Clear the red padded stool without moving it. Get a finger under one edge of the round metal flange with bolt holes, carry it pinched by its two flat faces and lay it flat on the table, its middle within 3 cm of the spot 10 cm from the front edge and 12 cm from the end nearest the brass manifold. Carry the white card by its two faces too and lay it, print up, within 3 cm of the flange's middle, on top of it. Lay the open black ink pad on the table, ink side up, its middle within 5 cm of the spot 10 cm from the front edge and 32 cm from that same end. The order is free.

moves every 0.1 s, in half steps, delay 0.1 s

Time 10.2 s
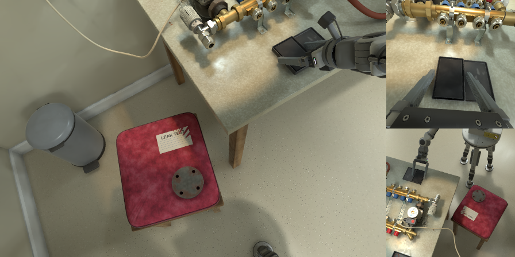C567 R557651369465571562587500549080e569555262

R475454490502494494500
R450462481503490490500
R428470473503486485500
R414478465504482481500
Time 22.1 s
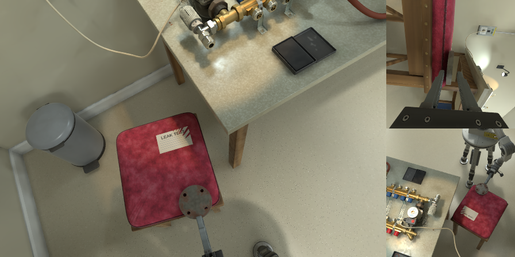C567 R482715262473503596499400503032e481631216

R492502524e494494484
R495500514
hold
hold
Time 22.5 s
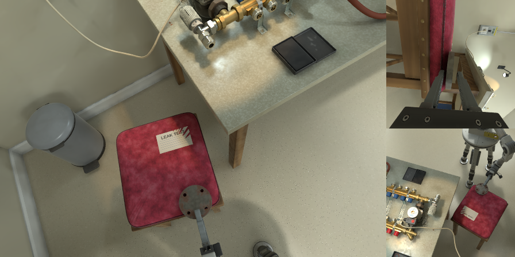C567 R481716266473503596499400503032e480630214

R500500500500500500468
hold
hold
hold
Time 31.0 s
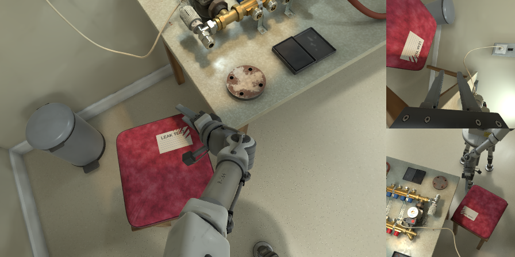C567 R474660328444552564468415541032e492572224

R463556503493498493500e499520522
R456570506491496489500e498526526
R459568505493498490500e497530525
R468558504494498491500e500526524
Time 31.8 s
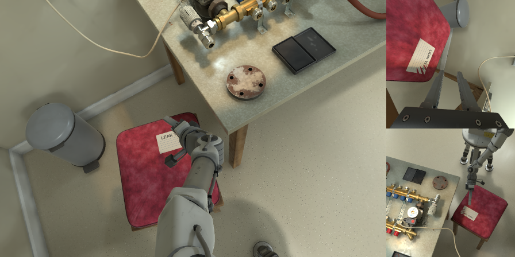C567 R461682329448563558458422547032e492582233

R466600510490496490500e508558547
R470598511491496491500e511562550
R475582507495498494500e512550541
R484556506495498496500e516534536
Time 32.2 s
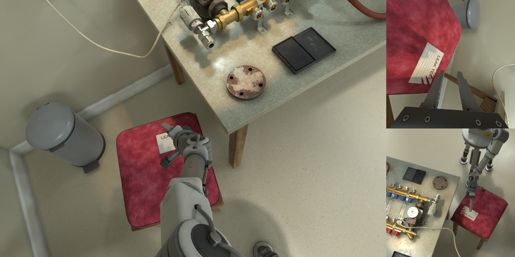C567 R455700331450569552452428550032e493594242

R492528504e512516524
hold
hold
hold
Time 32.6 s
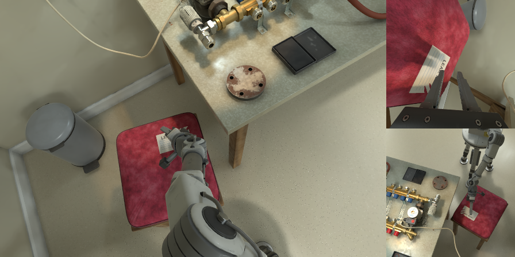C567 R453706332451570551451429551032e495596245

R500514500
R500526500
R500534500
R500528500
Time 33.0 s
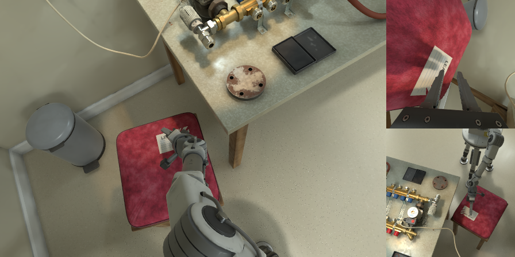C567 R453710332451571551451429551032e495599246

R500522500
R503516500
R515508493
R531504485
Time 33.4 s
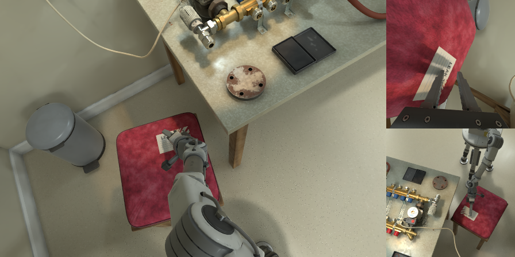C567 R454713332450570551452429551031e494601246

R545504476e488492482
R549504473
R550504472
R553504474
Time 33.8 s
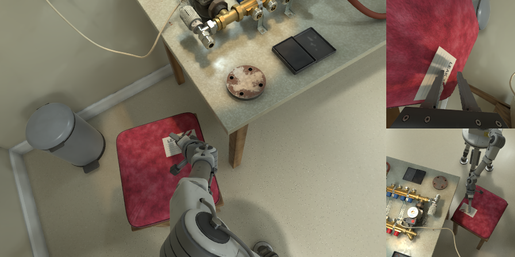C567 R462713327450570551452429551031e493600243

R551506473
R549506473
R544504477e496494492
R536504481
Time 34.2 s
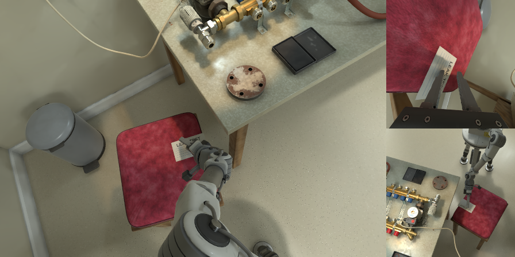C567 R471712323450570551452428551031e492598242

R521504488
hold
hold
R503504500
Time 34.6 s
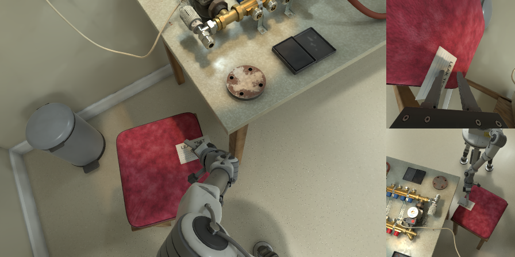C567 R474713321450570551452429551031e492598242

R503504500
R503496500
R504482501502500501500
R511476498505496506500
R521482495511492515500
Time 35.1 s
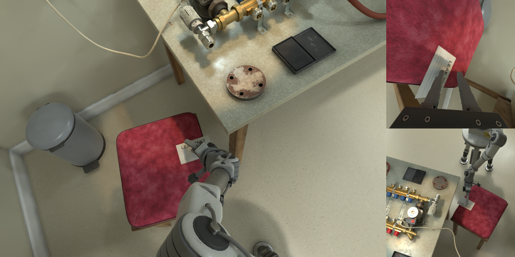C567 R475710321449569552452427549032e493596242

R534494490516488522500e506538519
R541498488522486528500e508556526
R545498486523484529500
R548498485525484530500
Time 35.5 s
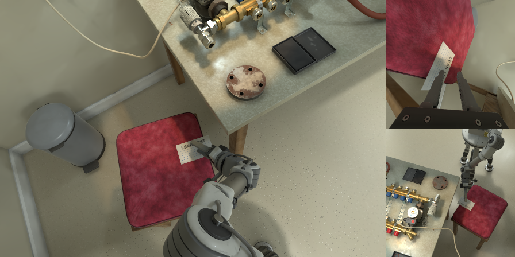C567 R482709319434552554462415536032e495605247

R549498483525484530500
R550498482525484530500
R547496482524484532500e547582544
R544496483522484531500e549584538
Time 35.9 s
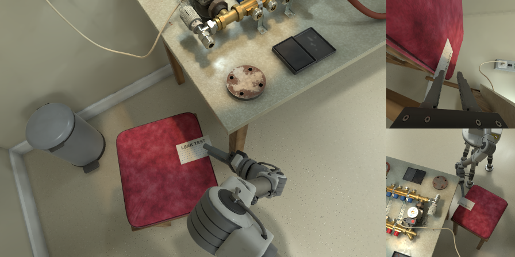C567 R492709316420529553477404517032e503619256

R538506485522486528500e549582531
R529522491518490523500e546580521
R517536493513494519500
R508542496508498516500
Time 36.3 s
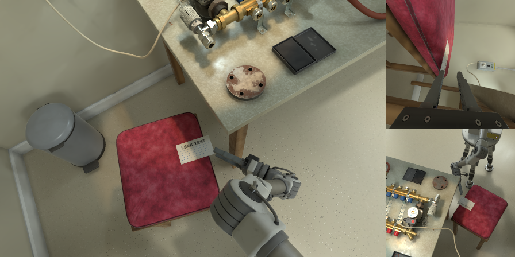C567 R498712314413509549492400504032e511635261

R502534497506500512500
hold
hold
hold
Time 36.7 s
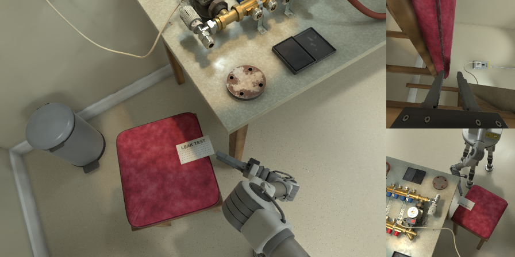C567 R498716313413503549498400502032e515641261

hold
R487502508
R477502515
R471500516
R475500514
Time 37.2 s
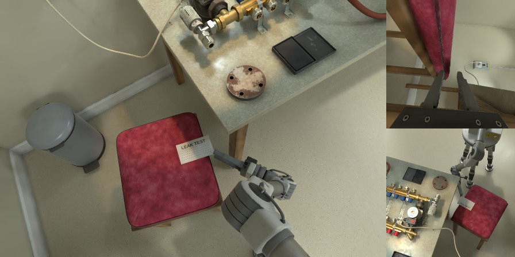C567 R495717315413503549498400502032e515640261

R484500508
hold
hold
R500500500500500500468
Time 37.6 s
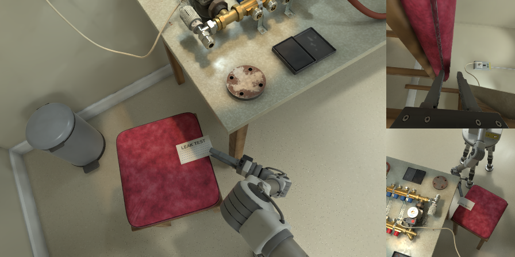C567 R493717316413503549498400502032e514640261

hold
hold
hold
hold
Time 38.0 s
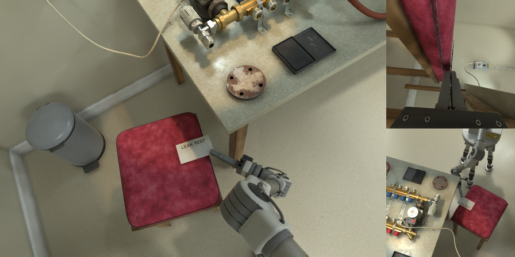C567 R493717316413503549498400502001e514640261

hold
R500478500
R498454499e478462496
R492424494501498498500e464436491
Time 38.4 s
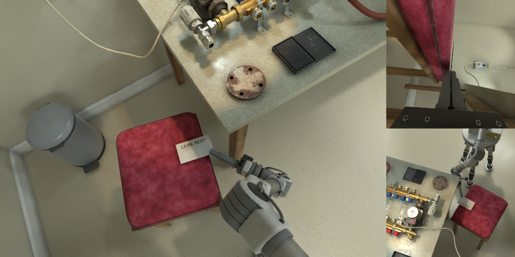C567 R493713316413503549498400502001e513636261

R487406491500498497500e461416492
R483390486498498499500e463400490
R482388484498498499500e464402481
R480384483500496500500
